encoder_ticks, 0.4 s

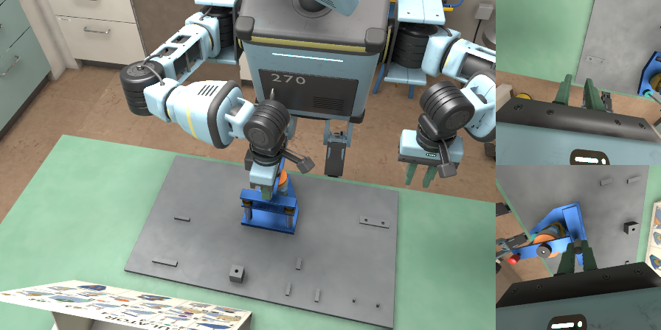R joints 120 17 -85 94 -83 97 -12, 474 -33 1049, 0 -1 -100, 100 -2 0, 14. L joints 120 60 -77 120 -77 104 -118, 409 279 1083, 1 0 -100, 0 -100 0, 26. Torso joints 440. Base. Camera 1042 96 1843, -61 -18 -77, -23 97 -5
3414,2245,1079,3112,1108,3149,1915,14,3418,2731,1168,3414,1167,3237,702,26,440,0,0,2048

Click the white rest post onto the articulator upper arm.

3408,2245,1075,3113,1103,3145,1914,0,3418,2730,1168,3412,1167,3237,701,25,440,0,0,2048
